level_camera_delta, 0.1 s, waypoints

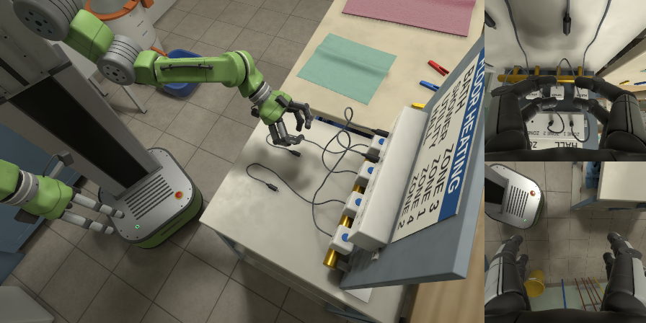R -396 542 175, 17 98 6, 89 -13 -44, 126, tips 18 -74 147, 18 74 147, -18 74 147, -18 -74 147. L 101 628 395, 66 64 -39, 51 0 86, 24, tips 18 20 130, 18 -20 131, -18 -19 131, -18 20 131. Camera 748, -9 89 46, 99 10 0

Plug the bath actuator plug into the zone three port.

R500501500 L498530502500500500501t501501500i500499500m500500499r500500499
